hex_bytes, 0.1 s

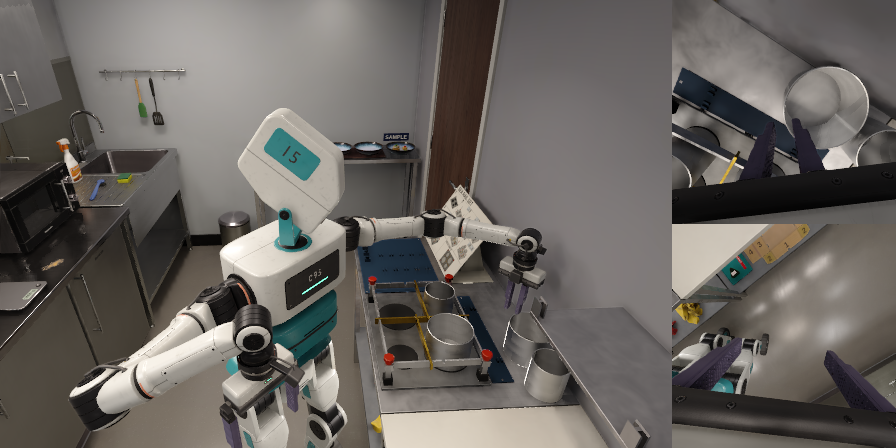R -141 736 524, 0 100 0, -66 0 -75, 128. L 584 895 1074, 0 100 0, 67 0 -74, 26. Base. Camera 1046, 0 47 88, 100 1 0

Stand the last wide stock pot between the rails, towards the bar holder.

8008008008008008000008018048257F88097ADCBE800800800
